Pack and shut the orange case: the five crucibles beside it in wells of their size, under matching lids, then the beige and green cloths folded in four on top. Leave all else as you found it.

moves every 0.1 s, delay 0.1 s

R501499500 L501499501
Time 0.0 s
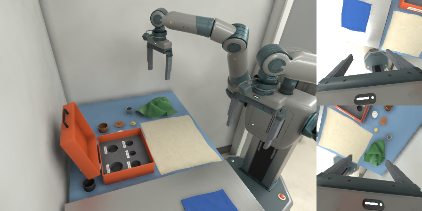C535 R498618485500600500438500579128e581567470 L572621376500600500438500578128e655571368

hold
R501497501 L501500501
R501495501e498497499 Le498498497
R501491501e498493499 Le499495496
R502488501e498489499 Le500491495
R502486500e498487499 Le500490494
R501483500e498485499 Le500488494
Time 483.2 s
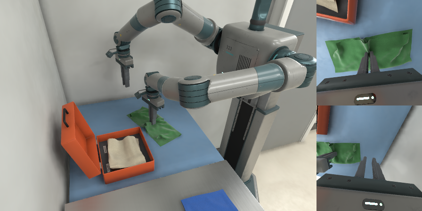C535 R452648508500600500446500584022e506535461 L491684468500600500437500578007e528590397

L502489499
L502489499
L502489499
L501490500
L501491500
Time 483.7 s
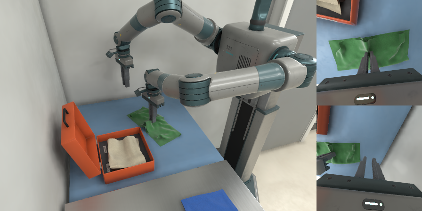C535 R452648508500600500446500584022e506535461 L491681468500600500437500578007e528588396

L501493500
hold
hold
hold
L502499499
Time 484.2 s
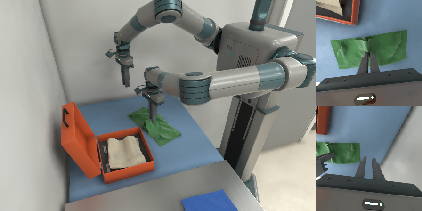C535 R452648508500600500446500584022e506535461 L491678468500600500437500578007e528586396

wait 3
L501501500
L501502500
L501504500
L501505500
L501506501
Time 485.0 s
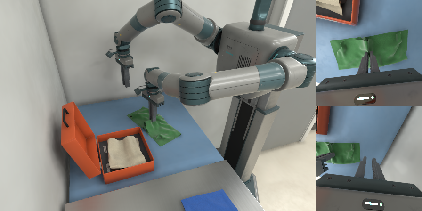C535 R452648508500600500446500584022e506535461 L491679468500600500437500578007e528587396

L501506501
L501505501
L501504501
hold
hold
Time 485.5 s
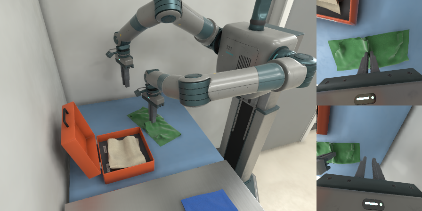C535 R452648508500600500446500584022e506535461 L491682468500600500437500578007e528588396

L501500500
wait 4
L501499500
hold
hold
L501500500500500500505
hold
L501500501500500500504
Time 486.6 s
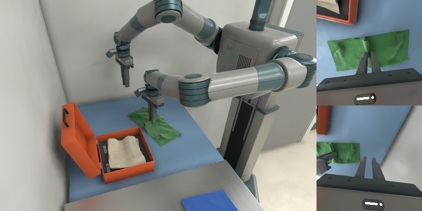C535 R452648508500600500446500584022e506535461 L491682468500600500437500578012e528589396

L500500501
L500501501500500500509
L500501501
L500501502500500500508
L500501502
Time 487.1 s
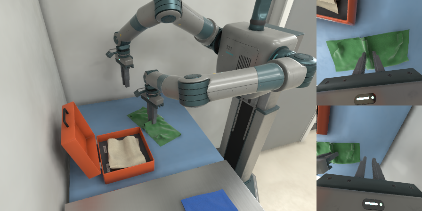C535 R452648508500600500446500584022e506535461 L490683469500600500437500578033e528589397

L500501502500500500503
L500501501
L500501500
L501502500
L501503500
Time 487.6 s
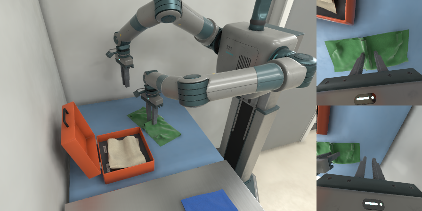C535 R452648508500600500446500584022e506535461 L490683469500600500437501578036e528590398

L501504500
L501505500
L501506500
L501506500
L501506499
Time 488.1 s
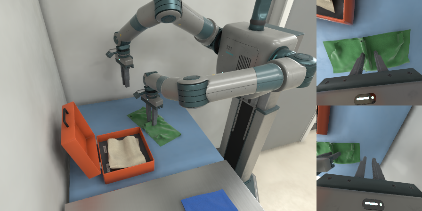C535 R452648508500600500446500584022e506535461 L490686469500600500437500578036e528591399

L502505499
hold
L502502500
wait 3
L502502499500500500496
hold
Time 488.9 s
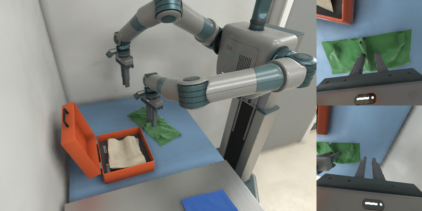C535 R452648508500600500446500584022e506535461 L490687469500600500437500578036e528592399

hold
hold
L502502499500500500496
hold
hold
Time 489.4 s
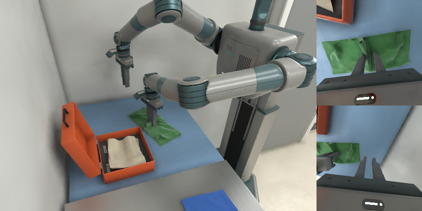C535 R452648508500600500446500584022e506535461 L490687469500600500437500578029e528592399

hold
L502502500500500500496
hold
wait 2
L502502499500500500497
hold
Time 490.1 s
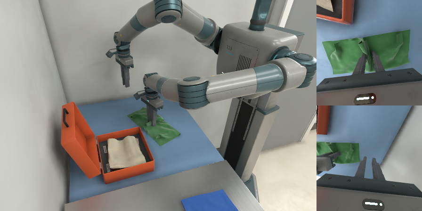C535 R452648508500600500446500584022e506535461 L490687469500600500437500578022e528592399

hold
hold
L501502500500500500496
hold
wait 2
L502502499500500500496
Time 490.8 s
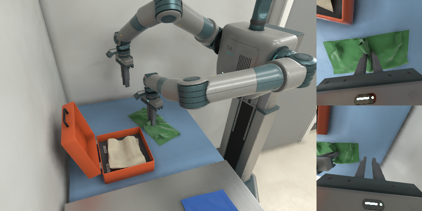C535 R452648508500600500446500584022e506535461 L490687469500600500437500578019e528592399

hold
hold
hold
L502502500500500500493
L502502500500500500493
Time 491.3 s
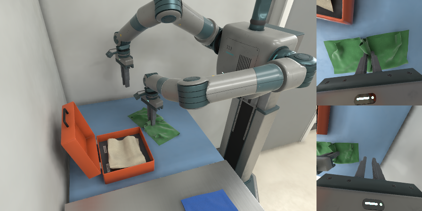C535 R452648508500600500446500584022e506535461 L490687469500600500437500578007e528592398

L501502500
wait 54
L501501500
L501500500
L501498500
L501497500500500500495
L502495500
L502494500
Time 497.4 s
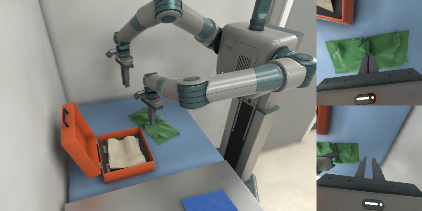C535 R452648508500600500446500584022e506535461 L490687469500600500437500578003e528592399

L502492500
L502491499
L501490499
L501489499
L501488499
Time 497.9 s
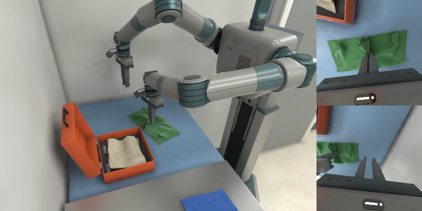C535 R452648508500600500446500584022e506535461 L490684469500600500437500578003e528591398

L501488499
L502488499
L502488499
L502488499
L502488499
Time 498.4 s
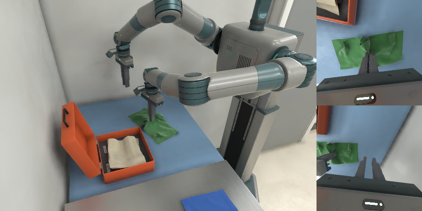C535 R452648508500600500446500584022e506535461 L490680469500600500437500578003e528588397

L501489499
L501490499
hold
L502495500
hold
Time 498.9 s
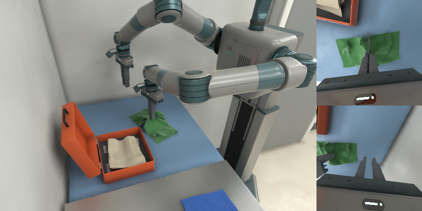C535 R452648508500600500446500584022e506535461 L490676469500600500437500578003e528586397

hold
L501499500
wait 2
L501496500
L501493500501500501500
L501487499
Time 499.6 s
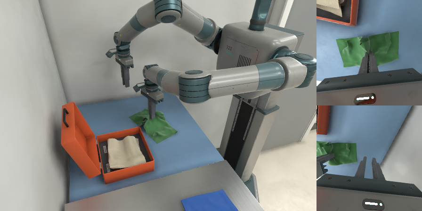C535 R452648508500600500446500584022e506535461 L490676469500600500437500578003e528585397

L502483499502500502500
L502478499503500502500
L502476499503500503500
L501474499504500503500
L501474499504500503500e505486487
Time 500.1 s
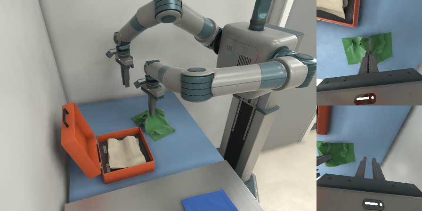C535 R452648508500600500446500584022e506535461 L490669469497600503437496578003e529582394

L501474499504500503500e505485488
L501473499504501503500
L501474499504501503500
L501474499504501503500
L501474499504501503500
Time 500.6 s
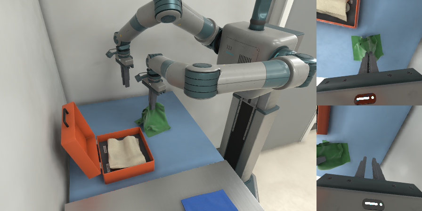C535 R452648508500600500446500584022e506535461 L490659469493599508438490578003e531576389

L501474498505501504500
L501475499505501504500
L501476498505502504500
L500477498504503503500
L500478498504504503500
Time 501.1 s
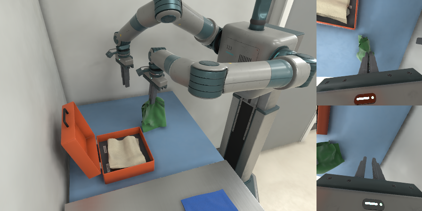C535 R452648508500600500446500584022e506535461 L490650468489598514440482578003e533572383

L499479498503504502500
L498479498503504502500
L498481498503504502500
L497483497503505502500
L496485496503506502500
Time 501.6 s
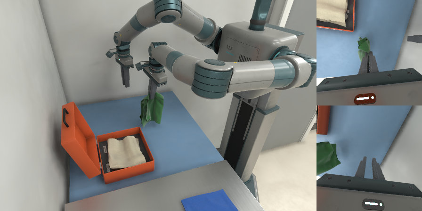C535 R452648508500600500446500584022e506535461 L489642467487597519444477580003e536569380

L494487496502507502500
L493488496502507502500
L492489496501507501500
L493490496501507501500
L494491496501506501500
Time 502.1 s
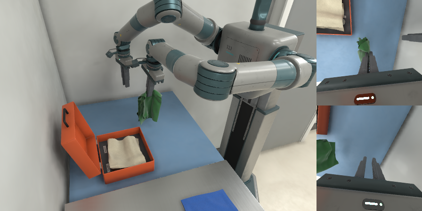C535 R452648508500600500446500584022e506535461 L486637466487596523452474584003e537569377

L495493496501505501500
L496494497501504501500
hold
hold
hold
